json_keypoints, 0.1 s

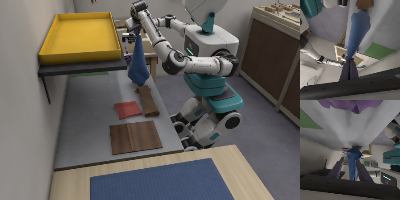R 438 -289 143, 15 93 -34, -99 16 0, 49. L 432 -108 328, -7 -74 -67, 90 24 -36, 2. Base. Camera 657 1172 756, -19 -80 -56, -97 22 1
{"right": {"points": [419.2, -400.0, 183.7, 472.0, -294.3, 142.8, 403.4, -283.1, 142.5]}, "left": {"points": [441.2, -19.8, 408.8, 442.3, -105.7, 324.3, 422.6, -111.0, 332.3]}, "base": [0.0, 0.0, 0.000]}

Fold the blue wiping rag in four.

{"right": {"points": [419.2, -400.0, 183.6, 472.0, -294.4, 142.7, 403.4, -283.1, 142.5]}, "left": {"points": [441.2, -19.8, 408.8, 441.4, -106.0, 324.7, 423.4, -110.8, 332.0]}}
